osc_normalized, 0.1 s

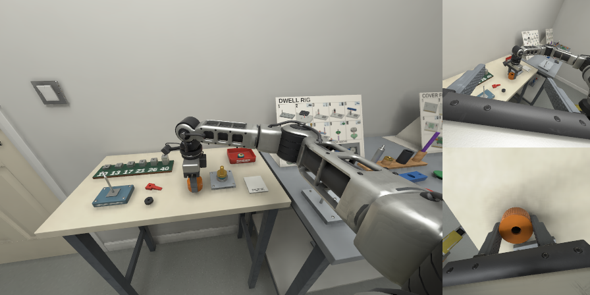R 514 -134 22, 0 0 -100, 93 -38 0, 52. L 431 265 355, 25 -95 -19, -97 -25 -1, 110. Base. Head -27 31. Camera 121 -41 402, 77 -39 -51, -45 -89 0

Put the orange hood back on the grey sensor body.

[-0.002, -0.010, 0.096, 0.000, 0.001, 0.028, 0.24, 0.000, 0.000, 0.000, 0.000, 0.000, 0.000, -1.00, 0.000, 0.000, 0.000, 0.000, 0.000]
